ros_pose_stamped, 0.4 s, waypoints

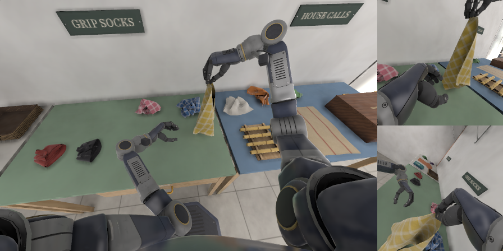R 559 -148 1197, 8 34 -94, 21 91 34, 0, tips 13 39 124, 21 50 126, 7 51 126, -13 47 122, -28 49 109. L 471 14 965, 4 -80 -60, -94 18 -30, 40, tips 15 -20 124, 21 -74 125, 4 -74 125, -13 -75 122, -28 -77 109. Base. Camera 109 -10 1492, 61 -7 -79, -12 -99 0
right_pose: {position: {x: 0.5590, y: -0.1479, z: 1.1969}, orientation: {x: 0.111, y: 0.978, z: 0.174, w: 0.019}}
right_gripper: {position: 0.0000}
right_thumb: {thumb_x: 0.0127, thumb_y: 0.0392, thumb_z: 0.1243}
right_index: {index_x: 0.0211, index_y: 0.0503, index_z: 0.1257}
right_middle: {middle_x: 0.0066, middle_y: 0.0506, middle_z: 0.1258}
right_ring: {ring_x: -0.0125, ring_y: 0.0472, ring_z: 0.1220}
right_little: {little_x: -0.0278, little_y: 0.0493, little_z: 0.1095}
left_pose: {position: {x: 0.4708, y: 0.0136, z: 0.9654}, orientation: {x: 0.516, y: -0.729, z: 0.379, w: 0.241}}
left_gripper: {position: 0.0396}
left_thumb: {thumb_x: 0.0151, thumb_y: -0.0197, thumb_z: 0.1241}
left_index: {index_x: 0.0210, index_y: -0.0741, index_z: 0.1253}
left_middle: {middle_x: 0.0038, middle_y: -0.0744, middle_z: 0.1248}
left_ring: {ring_x: -0.0127, ring_y: -0.0752, ring_z: 0.1220}
left_little: {little_x: -0.0277, little_y: -0.0766, little_z: 0.1092}
base: {forward: 0.0000, left: 0.0000, turn_left: 0.000}

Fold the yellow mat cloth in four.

right_pose: {position: {x: 0.5589, y: -0.1482, z: 1.1971}, orientation: {x: 0.111, y: 0.978, z: 0.174, w: 0.019}}
right_thumb: {thumb_x: 0.0191, thumb_y: 0.0723, thumb_z: 0.1072}
right_index: {index_x: 0.0189, index_y: 0.0313, index_z: 0.1167}
right_middle: {middle_x: 0.0053, middle_y: 0.0402, middle_z: 0.1204}
right_ring: {ring_x: -0.0125, ring_y: 0.0480, ring_z: 0.1220}
right_little: {little_x: -0.0277, little_y: 0.0493, little_z: 0.1095}
left_pose: {position: {x: 0.4779, y: -0.0013, z: 0.9683}, orientation: {x: 0.584, y: -0.630, z: 0.408, w: 0.310}}
left_thumb: {thumb_x: 0.0153, thumb_y: -0.0196, thumb_z: 0.1241}
left_index: {index_x: 0.0209, index_y: -0.0742, index_z: 0.1252}
left_middle: {middle_x: 0.0038, middle_y: -0.0749, middle_z: 0.1248}
left_ring: {ring_x: -0.0126, ring_y: -0.0752, ring_z: 0.1220}
left_little: {little_x: -0.0276, little_y: -0.0764, little_z: 0.1092}
base: {forward: 0.0000, left: 0.0002, turn_left: 0.000}
